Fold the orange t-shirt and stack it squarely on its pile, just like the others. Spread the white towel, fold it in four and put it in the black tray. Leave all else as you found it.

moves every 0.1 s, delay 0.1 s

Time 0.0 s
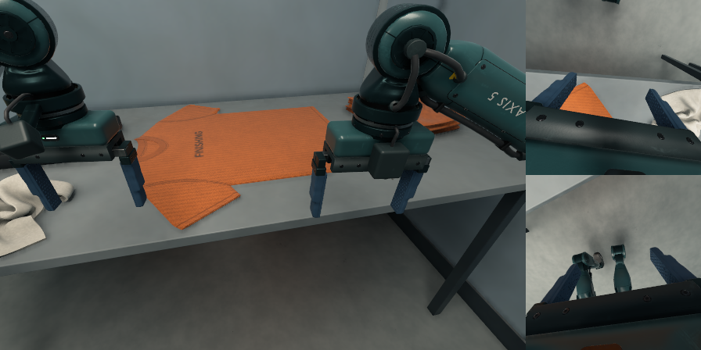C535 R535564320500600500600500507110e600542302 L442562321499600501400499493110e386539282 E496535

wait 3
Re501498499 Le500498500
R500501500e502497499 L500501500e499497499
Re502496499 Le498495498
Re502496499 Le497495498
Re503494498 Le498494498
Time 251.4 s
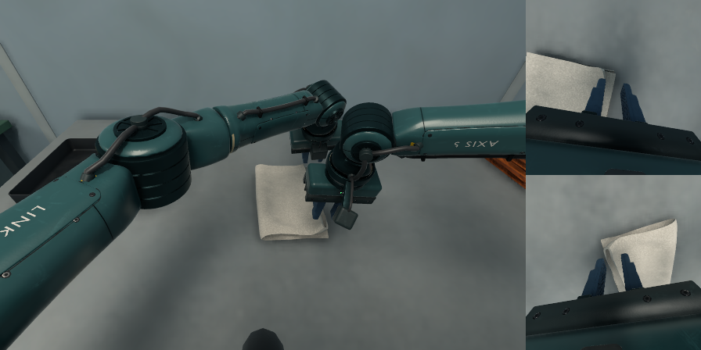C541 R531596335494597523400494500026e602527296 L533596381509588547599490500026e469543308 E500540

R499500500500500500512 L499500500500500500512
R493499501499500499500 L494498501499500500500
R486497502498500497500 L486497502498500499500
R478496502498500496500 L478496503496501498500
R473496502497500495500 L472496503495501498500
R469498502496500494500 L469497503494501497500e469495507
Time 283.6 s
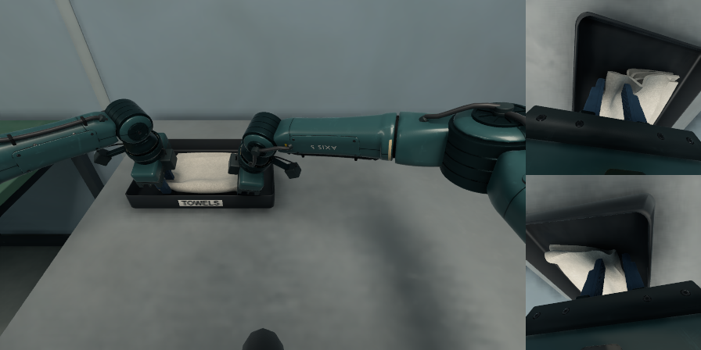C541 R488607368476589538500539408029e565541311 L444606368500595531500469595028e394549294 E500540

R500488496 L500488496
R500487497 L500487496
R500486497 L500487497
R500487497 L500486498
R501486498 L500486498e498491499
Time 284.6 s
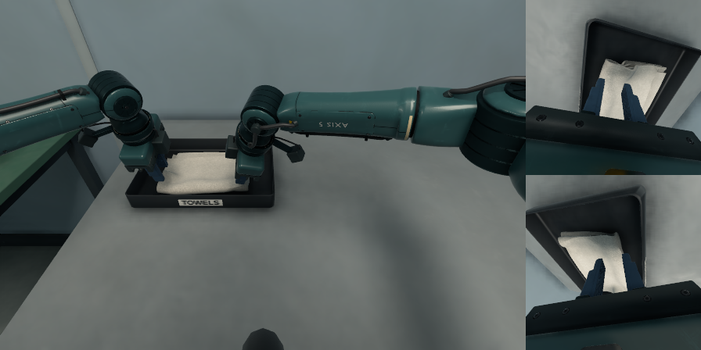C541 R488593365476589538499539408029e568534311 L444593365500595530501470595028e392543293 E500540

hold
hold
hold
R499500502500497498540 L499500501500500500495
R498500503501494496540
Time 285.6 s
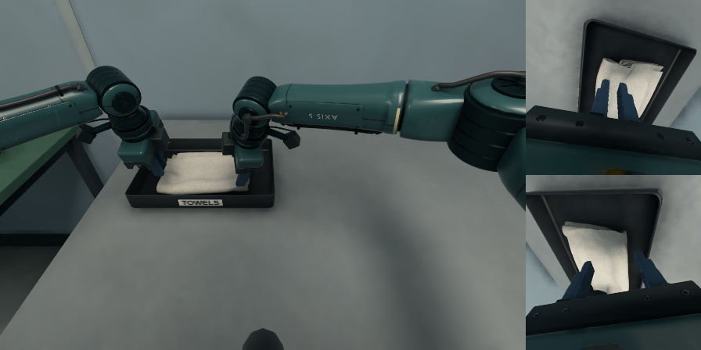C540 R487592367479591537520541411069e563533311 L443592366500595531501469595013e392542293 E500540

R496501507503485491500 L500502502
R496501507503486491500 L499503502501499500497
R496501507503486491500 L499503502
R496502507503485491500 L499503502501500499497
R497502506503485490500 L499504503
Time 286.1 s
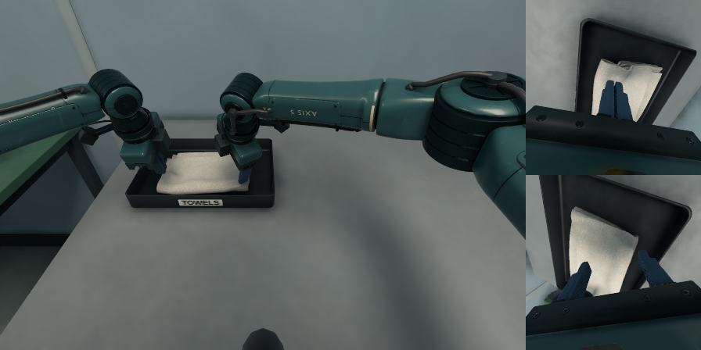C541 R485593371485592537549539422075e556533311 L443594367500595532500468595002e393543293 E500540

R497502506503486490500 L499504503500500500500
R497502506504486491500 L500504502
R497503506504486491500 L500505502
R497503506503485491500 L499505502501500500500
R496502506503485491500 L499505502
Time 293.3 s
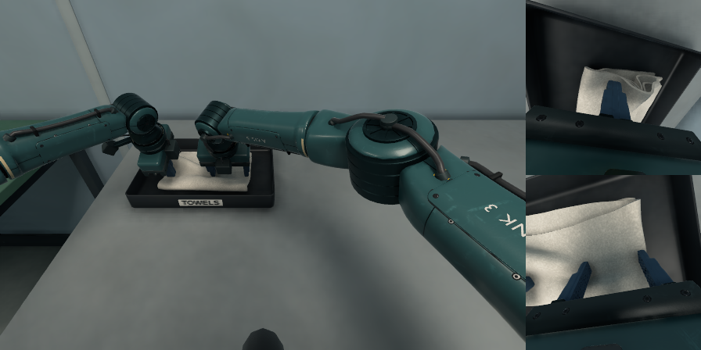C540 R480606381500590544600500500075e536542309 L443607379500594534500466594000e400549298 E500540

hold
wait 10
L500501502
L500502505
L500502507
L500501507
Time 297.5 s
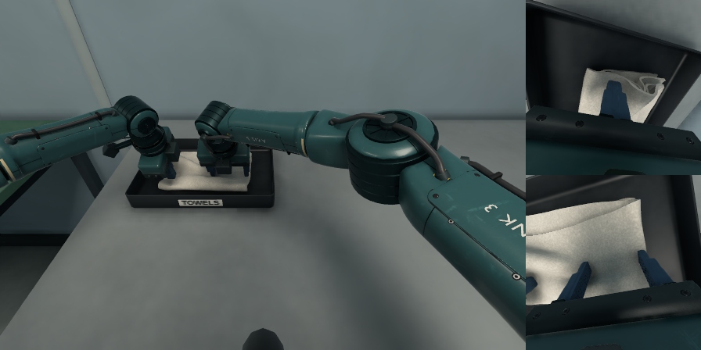C540 R480606381500590544600500500075e536542309 L443608379500594534500466594000e400550298 E500540

L500501495
L500501496
L500501496
L500500495
L500500495
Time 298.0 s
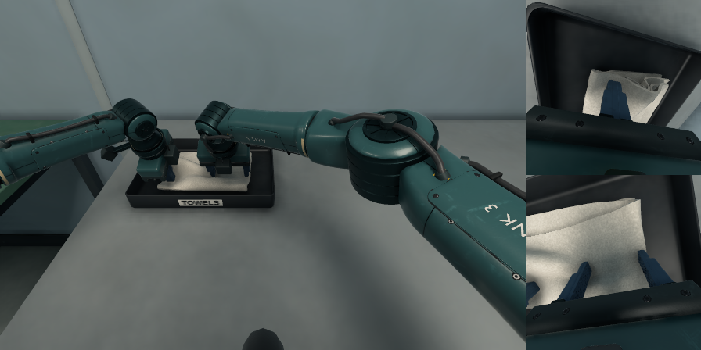C540 R480606381500590544600500500075e536542309 L443608376500594534500466594000e398550297 E500540

hold
hold
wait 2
R500496500 L499495500
R500491500 L499489500
R500486500 L498484500
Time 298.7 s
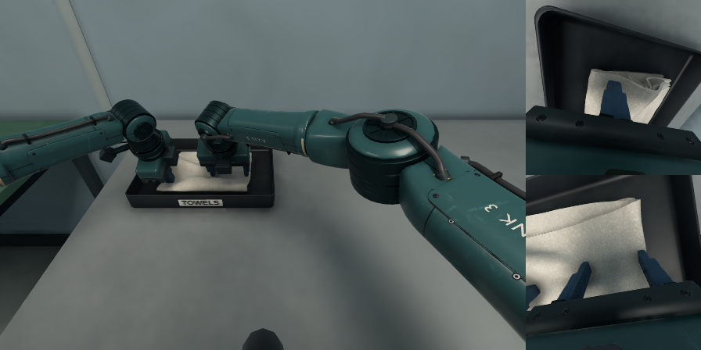C541 R480605381500590544600500500075e536542309 L443608375500594534500466594000e397550296 E500540

R500484499 L498481499
R501483498 L497481499499500500500
R503484496499499500500 L496484498
R506485494498500500500 L494486497
R510486491498500500500 L493486497499500500500
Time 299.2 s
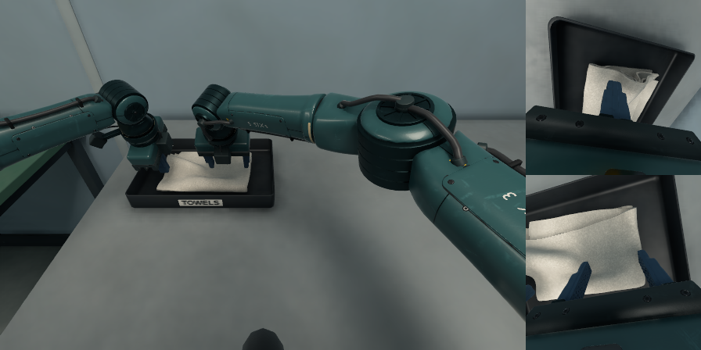C540 R481597380500590543600500500075e538537309 L441599375500594533500467594000e396546296 E500540

R513487487498500500500 L493487496
R516488486498500500500 L492489495499500500500
R519489483498500500500 L490491495499500500500
R521490482497500500500 L489492495
R521493482 L490494494499500500500
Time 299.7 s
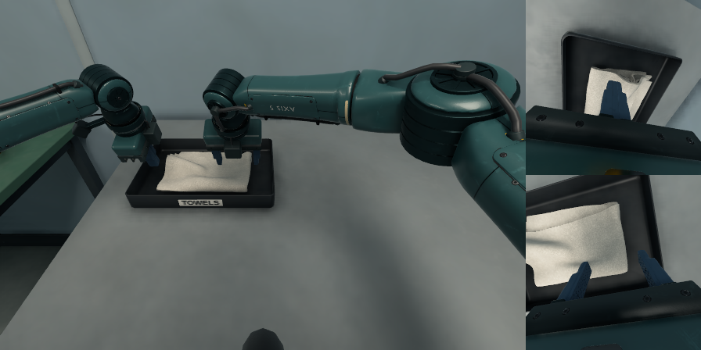C541 R488591373500592540600500500075e550530311 L437593372500595532500468595000e393544293 E500540

R518495483498500500500 L491497495
R515497487 L493499496499500500500
R511499491 L495500497
R506500495499500500500
R502500498 L499500500
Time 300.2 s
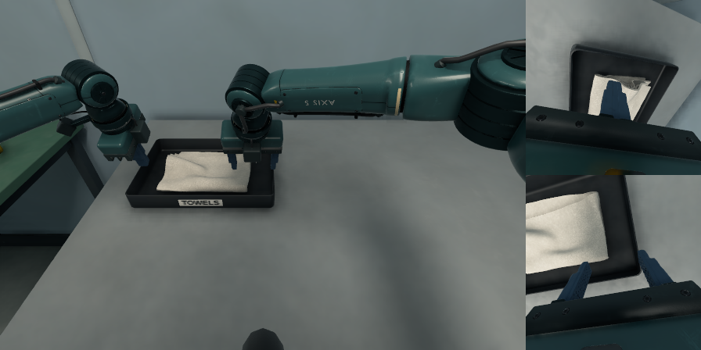C541 R497588365500592538600500500075e562525310 L433591370500595531500469595000e390543291 E500540

hold
hold
R506498498499501500535 L502499501500503501540
R513497495499502500500 L505497502500506502500
R520494492498503501500 L508495503500510504500
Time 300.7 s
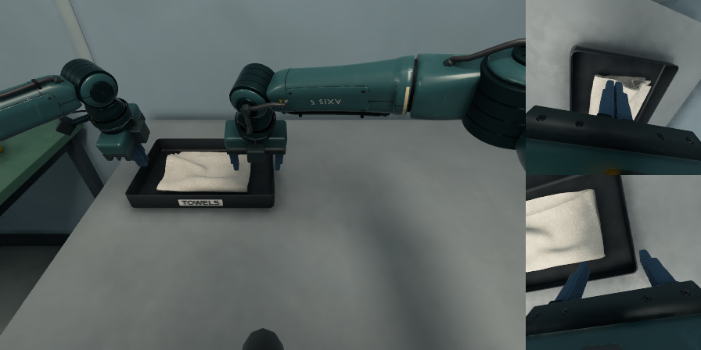C541 R499588364500593537600500499084e564525310 L433591370500595531503469595006e390543291 E500540

R525493489497504501500 L511495504500512505500e508492508
R529492488497505501500 L512496504499514506500
R530492487496505502500 L514495505499515507500
R530492486496506502500 L515496505500515507500
R530492486496506501500 L516497505500515507500
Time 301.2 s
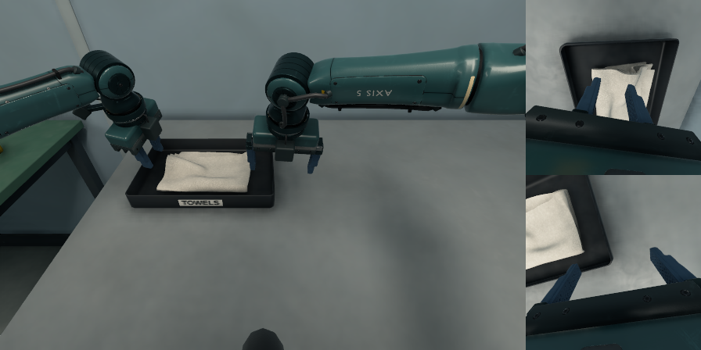C541 R513584358500595532600503491110e577522307 L439588372497595530529472592040e394540295 E500540

R529493486496505501500 L516498505500515506500
R528493486496505501500 L516498505500515506500
R528493486496505501500 L517499505500515507500
R526493486496505501500e523495487 L517499506500515507500
R526494486496505501500e522495486 L518499506500516506500
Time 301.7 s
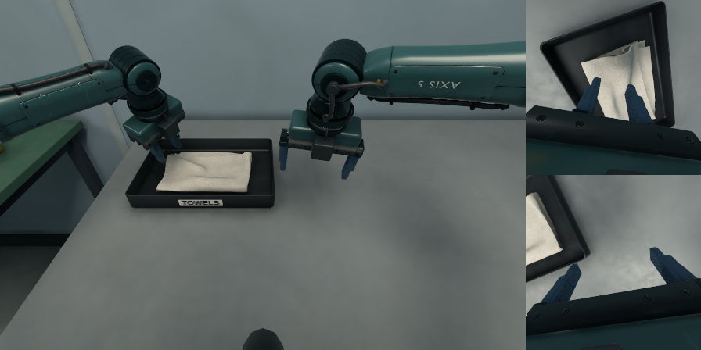C541 R528580350500597525598504482110e592520301 L448587375494595531556478580040e401539300 E500540

R525495485496506501500 L518499506500516506500
R524495485497506501500 L519500505499515507500
R523495485497505501500 L519501505499515507500
R523495485497505501500 L520502506499515507500
R522496485497505501500 L520503506499515507500
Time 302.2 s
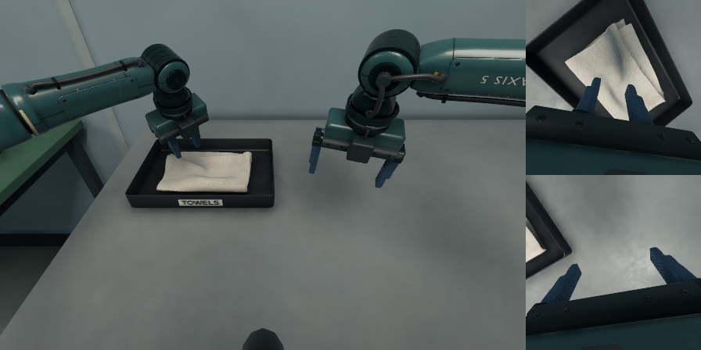C541 R541577342500598520596505472110e603519293 L458587378491594532578487561040e410538305 E500540

R522496485497505500500 L521504506499515507500
R521496485497505500500 L522506506499514507500
R520496485497506501500 L523507506499514507500
R520496485497506501500 L523507506499515508500
R520496485498505500500 L524508506499515508500e525499505
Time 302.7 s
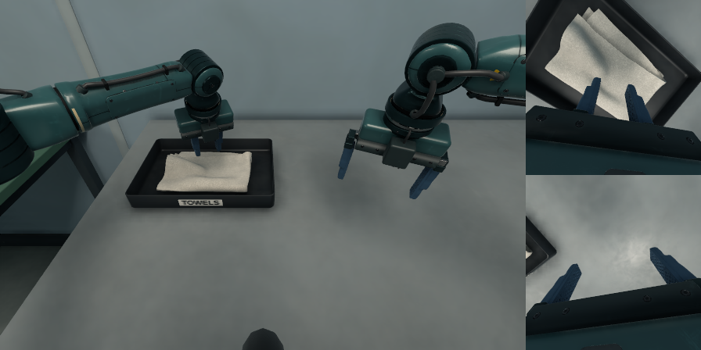C541 R552575334500599515592506462110e613520285 L469590381487594532593500538040e422538309 E500540

R519497484498505500500 L524510506499515507500e526498505
R518497484497505501500 L525510506499515507500e528503505
R517497484497505501500 L525510506499514507500e530504504
R515498486497505500500 L523510505499513506500e527505503
R512499488498504500500 L519508505499511505500
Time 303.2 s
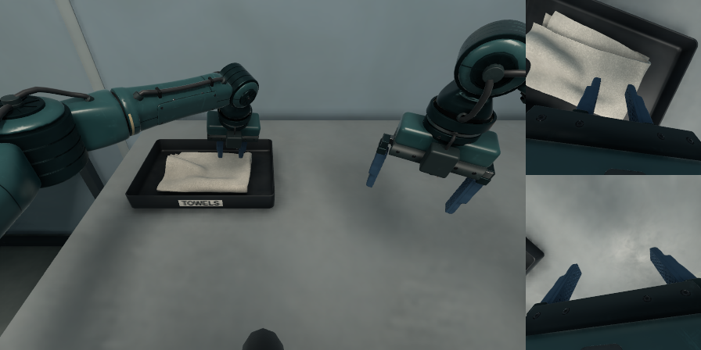C541 R561574326500599511588505454110e621522276 L482595384483592534598514511040e437539312 E500540

R508499491499503500500 L515507504499508504500
R506499494499502500500 L511505503500506503500
R503499497 L506503501
hold
hold
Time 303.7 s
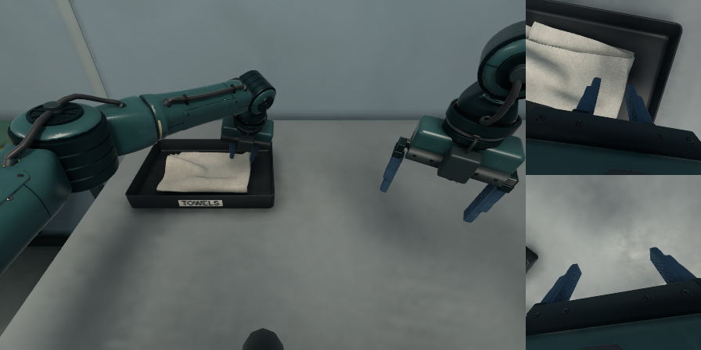C541 R565573322500600509587504450110e623523272 L488598386482592535598519500040e446541312 E500540

hold
L501509500
L502518499501498499500
L503523499501497498500
L502521499501497498500
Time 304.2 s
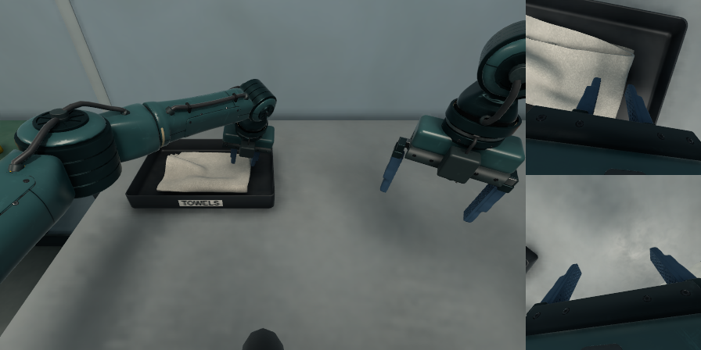C541 R565573322500600509587504450110e623523272 L489603385482592536598518502040e446543312 E500540

L501513499
hold
L500500500
hold
L500501500
L500502500
L500503500
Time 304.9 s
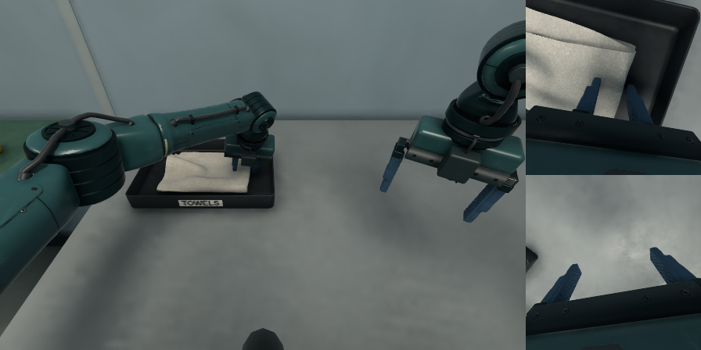C541 R565573322500600509587504450110e623523272 L489608385483592536598517504040e446547312 E500540

L500503500
L500504500
L500504500
L500504500
L500504500
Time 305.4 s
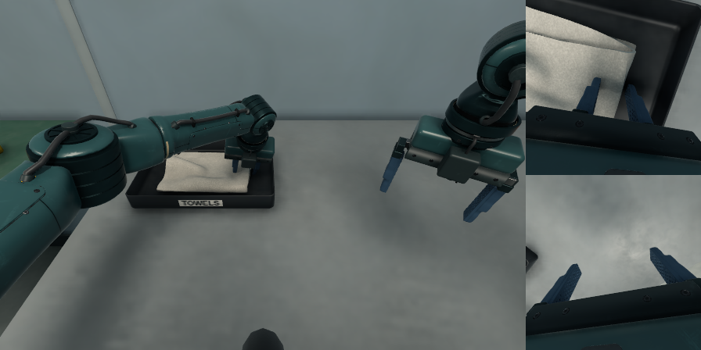C540 R565573322500600509587504450110e623523272 L489609385483592536598517504040e447548312 E500540

hold
hold
L500504500
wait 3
L499504500499500500497
L499503500499500500496
hold
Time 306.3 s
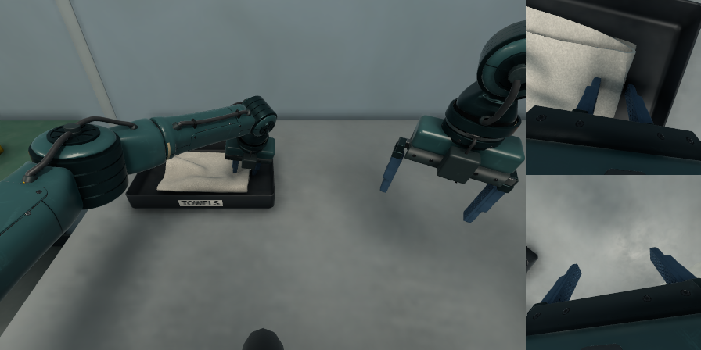C540 R565573322500600509587504450110e623523272 L489609385482591536598518504039e447548312 E500540

L500504500500500499497
L499504500
L499504500500500499497
hold
L500504500499500499497
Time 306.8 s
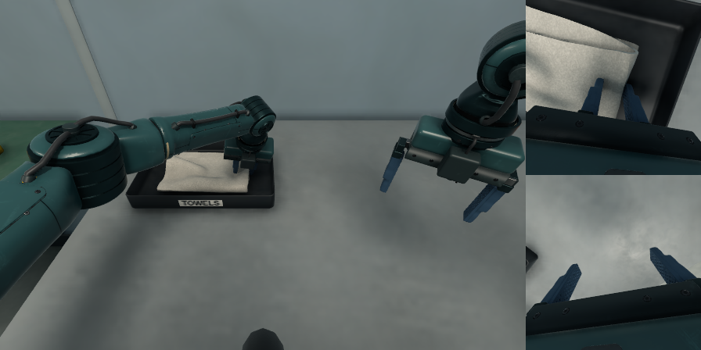C540 R565573322500600509587504450110e623523272 L488609385482591536598518504032e446548312 E500540

L499504500
L499504500500500499497
hold
L500505500500500499497
L499505500
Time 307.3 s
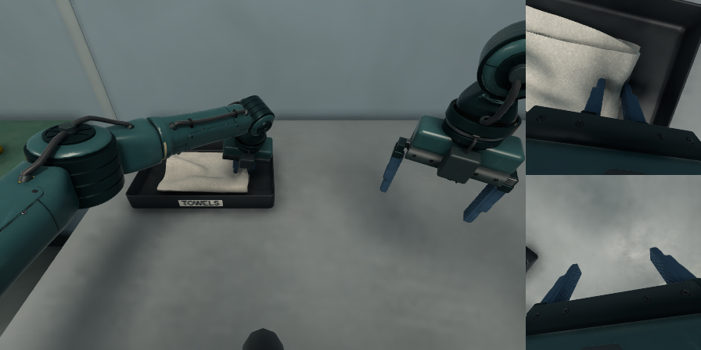C540 R565573322500600509587504450110e623523272 L488609385482591536598518505027e446548312 E500540

L499504500499500499497
hold
L500505500499500500497
L499504499
L500505499500501499497
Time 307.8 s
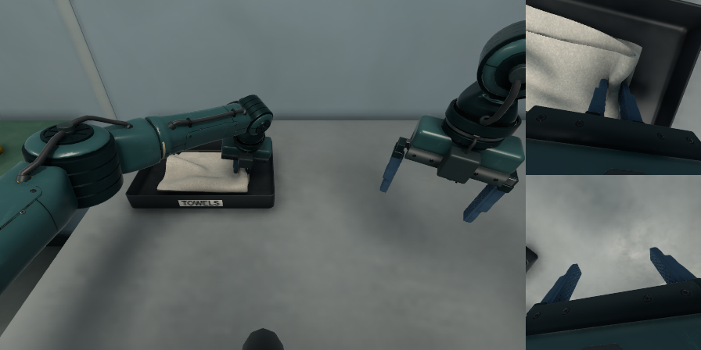C540 R565573322500600509587504450110e623523272 L487609385482592536598518505020e445548312 E500540

L499505500
L499504500499500499497
hold
hold
L500505500500500500496
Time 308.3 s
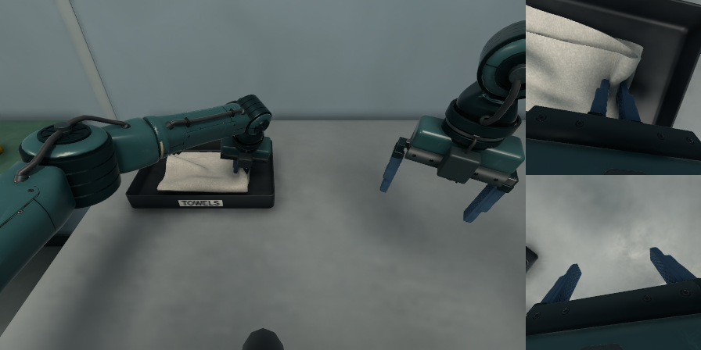C540 R565573322500600509587504450110e623523272 L487609385482592536598517504017e445548312 E500540

L499504500
L499504499500500500496
L498504500
L497504500499500499500
hold
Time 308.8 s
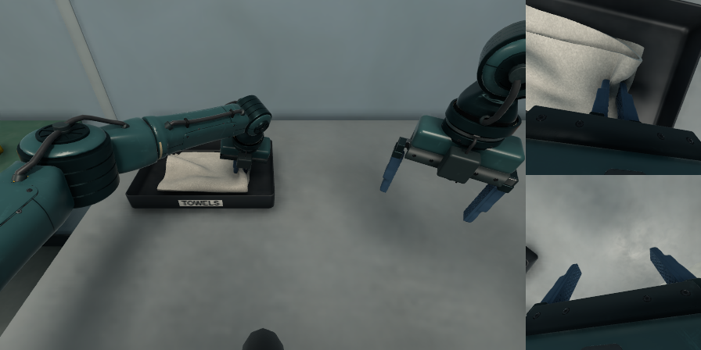C540 R565573322500600509587504450110e623523272 L486609385482591537598518504013e444547312 E500540

L498504500499500500497
L499504500500500500497
L499504500500500500497
L498504500500500500506
hold
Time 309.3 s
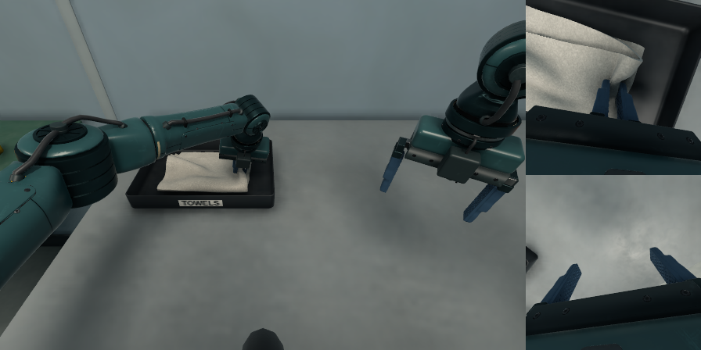C540 R565573322500600509587504450110e623523272 L486609385483591537598517504013e443548312 E500540

L499504500499499500506
hold
L499504499499500500506
hold
hold
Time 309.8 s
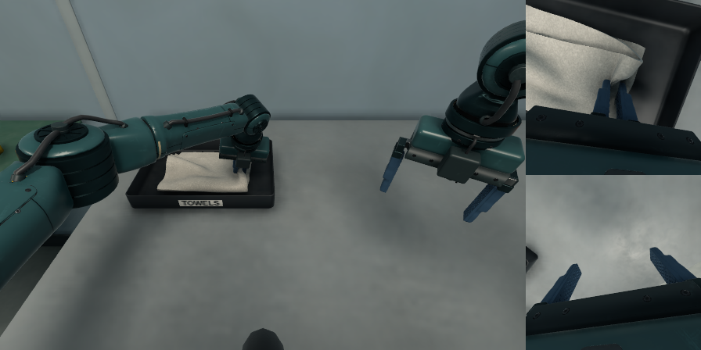C540 R565573322500600509587504450110e623523272 L486609385482592536598517504011e444547312 E500540

L497501500
L495498500
L493493500500500500506
R500500500 L491488500500501501506
L490485500499501501506
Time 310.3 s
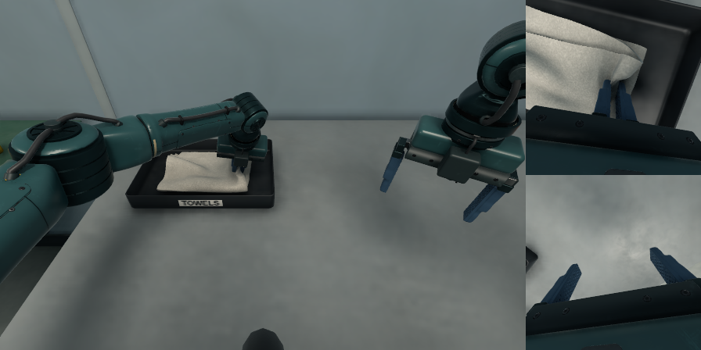C541 R565573322500600509587504450110e623523272 L485607385483592536598517504009e442547312 E500540

L491484499499501501506
L490483500
L490483500500501501500
L490483500
L491484500500501501500
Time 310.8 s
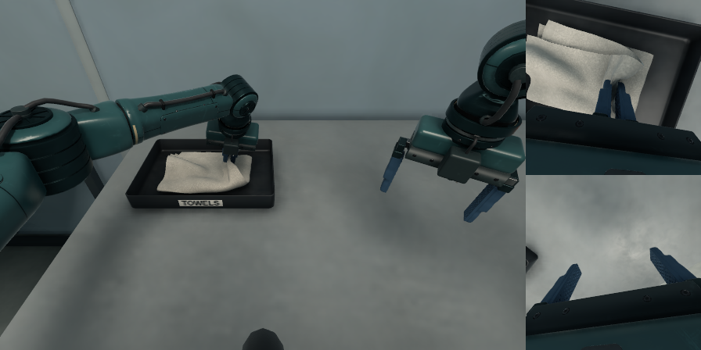C541 R565573322500600509587504450110e623523272 L479599385481592536598519502008e436542312 E500540

L492485500499501501500
L493488500
L494491500
L496493500500501500500
L498496500
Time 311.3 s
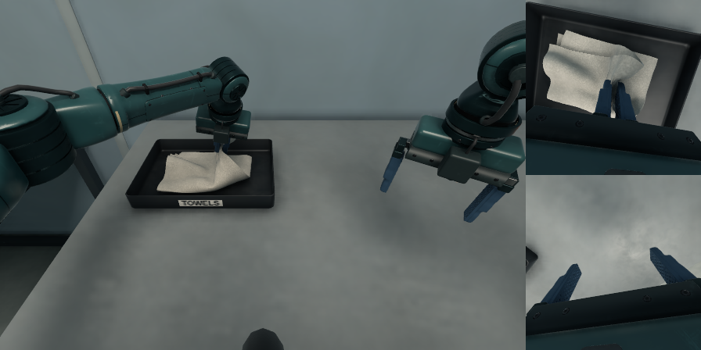C541 R565573322500600509587504450110e623523272 L475592385481592535598520501008e433539311 E500540

hold
hold
hold
L503504500500500502500
L507508500500500503500
L512513500499499505500
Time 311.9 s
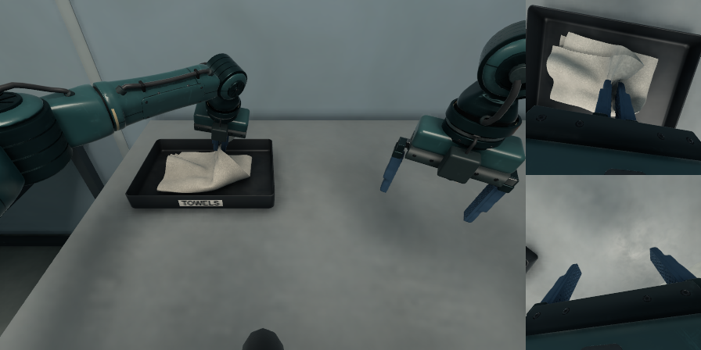C540 R565573322500600509587504450110e624523272 L475591385480592535598521500008e433538311 E500540

L515517500498499506500
L516519500498500506500
L514520500498500506500
L513521500498499506500
L512521500498499506500
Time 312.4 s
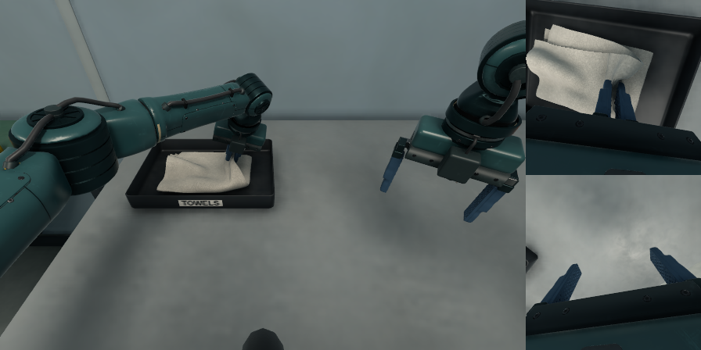C541 R565573322500600509587504450110e623523272 L482600385471590532595530500008e447543312 E500540

L509516500
L506510500499500502500
hold
L501502500500500501500
hold
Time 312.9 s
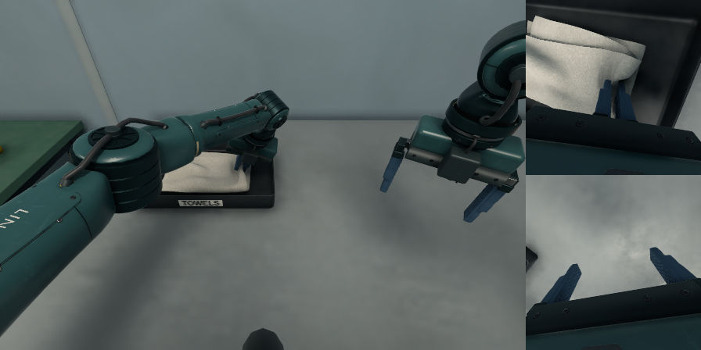C540 R565573322500600509587504450110e623523272 L486607385466589529593536500008e459548310 E500540

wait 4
L500501500
hold
hold
hold
L502500500500500500540
L505499500
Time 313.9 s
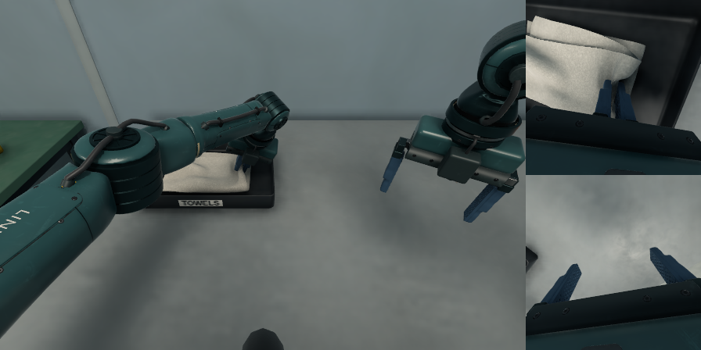C540 R565573322500600509587504450110e623523272 L486607385465589530593536500009e459548310 E500540

L507499500
L507498500499500499500
L506498500
L506498500
hold
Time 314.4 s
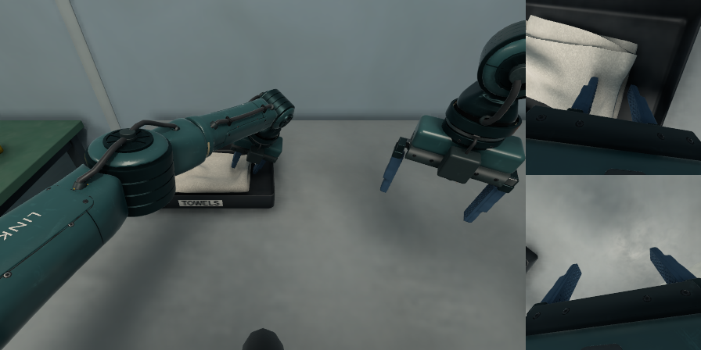C541 R565573322500600509587504450110e623523272 L490606385466590529593536500048e463548309 E500540

hold
hold
L498502501
L496503501
L495504500
L496503500501500500500
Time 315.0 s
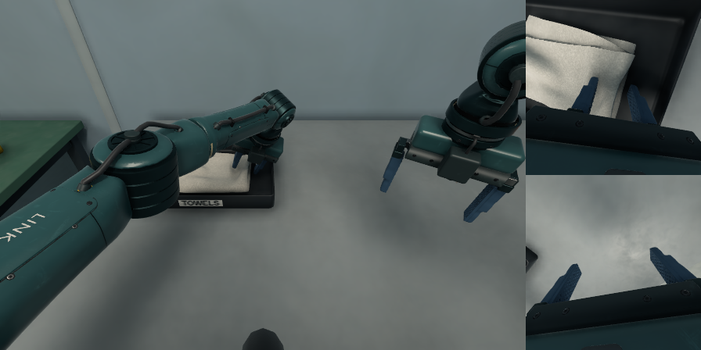C541 R565573322500600509587504450110e623523272 L489607385466589529593536500048e464548309 E500540

L498502500
hold
hold
hold
L500501500
hold
